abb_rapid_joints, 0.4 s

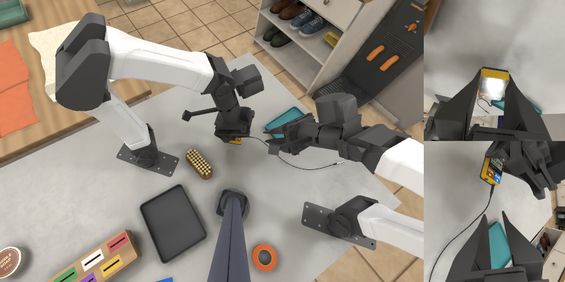R joints 47 -30 146 22 80 94, 206 -39 106, 32 60 -74, 57 50 65, 24. L joints 52 -7 128 43 74 -32, 202 80 47, -5 -37 -93, 100 5 -7, 39. Camera -101 21 624, 42 15 -90, 34 -94 0
T_ROB_R: MoveAbsJ [46.6,-30.5,146.5,22.5,79.6,94.0], vmax, fine, tool0;
T_ROB_R: g_MoveTo 24.2;
T_ROB_L: MoveAbsJ [52.1,-6.6,127.6,43.2,74.5,-32.1], vmax, fine, tool0;
T_ROB_L: g_MoveTo 39.1;

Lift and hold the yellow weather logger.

T_ROB_R: MoveAbsJ [46.8,-27.9,145.3,21.1,79.9,94.1], vmax, fine, tool0;
T_ROB_L: MoveAbsJ [50.7,-11.9,132.7,36.2,67.6,-19.1], vmax, fine, tool0;
T_ROB_L: g_MoveTo 29.1;
